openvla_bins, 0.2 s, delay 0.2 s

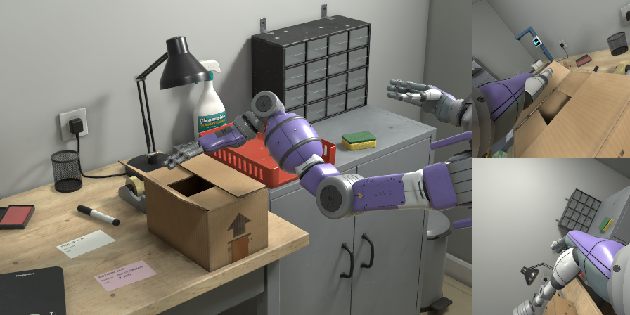R 388 -160 1890, -99 -15 -4, 1 -34 94, 96, tips 15 -12 123, 21 106 124, 4 106 125, -13 107 122. L -75 42 1892, -25 91 33, 93 14 33, 28, tips 55 -104 74, 26 -141 100, 5 -154 102, -18 -144 98. Camera 998, -2 -91 -41

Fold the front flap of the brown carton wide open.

128 128 128 128 128 128 255 128 128 128 128 128 128 128 128 128 128 128 128 129 128 129 128 128 128 76 128 128 128 128 128 128 128 128 128 128 128 128
